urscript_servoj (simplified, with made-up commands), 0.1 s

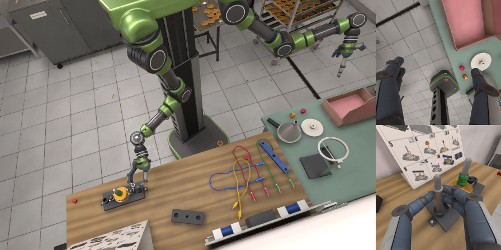R joints 77 -24 111 -109 61 -159, 294 -576 961, 47 -80 -38, -86 -52 3, 11, tips 0 -15 144, 12 14 146, -12 13 146. L joints 59 42 69 43 -113 91, 457 703 1068, 4 3 -100, 69 -73 0, 126, tips 0 75 145, 12 -74 147, -12 -74 147. Torso joints 716. Base. Camera 747 -428 2047, -45 22 -87, 58 81 -10
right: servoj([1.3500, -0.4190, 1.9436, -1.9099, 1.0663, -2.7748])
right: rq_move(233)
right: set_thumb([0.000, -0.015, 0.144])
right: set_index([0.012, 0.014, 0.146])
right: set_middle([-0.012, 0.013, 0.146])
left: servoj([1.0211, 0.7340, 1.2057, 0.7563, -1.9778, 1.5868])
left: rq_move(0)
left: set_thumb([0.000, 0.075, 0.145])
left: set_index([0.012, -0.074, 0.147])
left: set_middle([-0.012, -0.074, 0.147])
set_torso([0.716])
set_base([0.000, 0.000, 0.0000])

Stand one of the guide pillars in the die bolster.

right: servoj([1.3484, -0.4145, 1.9236, -1.9118, 1.0647, -2.7765])
right: rq_move(255)
right: set_thumb([0.000, 0.013, 0.128])
right: set_index([0.012, -0.010, 0.135])
right: set_middle([-0.012, -0.011, 0.135])
left: servoj([1.0194, 0.7332, 1.2115, 0.7566, -1.9802, 1.5911])
set_base([0.000, 0.000, 0.0004])
